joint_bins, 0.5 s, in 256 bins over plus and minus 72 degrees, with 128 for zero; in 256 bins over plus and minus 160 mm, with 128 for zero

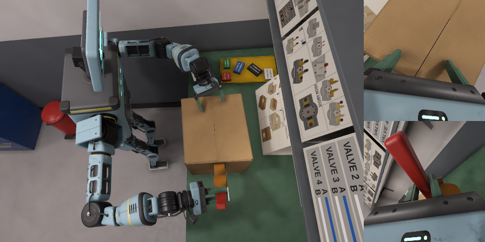R joints 115 101 -92 104 83 -21 50, 491 -593 1275, 99 1 -15, -9 -74 -67, 25. L joints 95 -5 -62 63 78 -78 -12, 534 -161 1164, 15 -55 -82, -97 -25 0, 109. Torso joints 504. Base. Camera 440 -678 2171, -6 41 -91, 98 -15 -13

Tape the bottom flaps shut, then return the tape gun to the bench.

131 121 141 137 104 106 137 0 128 128 127 128 127 128 128 255 128 128 128 128
